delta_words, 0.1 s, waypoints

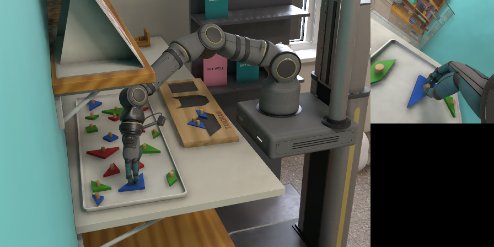R -157 705 1111, 0 100 0, -12 0 -99, 12, tips 13 27 104, 20 51 105, 5 51 105. Base. Camera 736, -1 44 90, 100 3 0

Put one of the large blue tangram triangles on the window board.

R down 3 tipaway 0 close 9t500503500i500494500m500494500 B500500500
